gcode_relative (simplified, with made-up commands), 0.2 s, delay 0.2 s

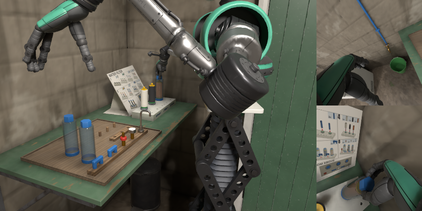R 297 -781 214, 0 0 -100, 31 -95 0, 33, tips 15 24 124, 24 72 125, 6 71 125, -10 41 58, -21 40 53. L 418 426 462, 0 0 -100, -100 0 0, 96, tips 15 12 123, 21 -106 124, 4 -106 125, -13 -107 122, -28 -104 102. Base. Camera 173 944 542, 7 -95 -30, -100 -8 1

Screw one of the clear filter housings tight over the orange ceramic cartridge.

T1 G91 G1 X-0.3 Y-0.6 Z0.0 A0.0 B0.0 C4.4 S19.5
T1 M100 (thumb) -0.7 8.6 -1.4
T1 M100 (index) -0.3 -3.9 0.1
T1 M100 (middle) 0.0 -5.1 -0.8
T1 M100 (ring) 0.1 -0.5 5.5
T1 M100 (little) 0.7 -1.0 3.8
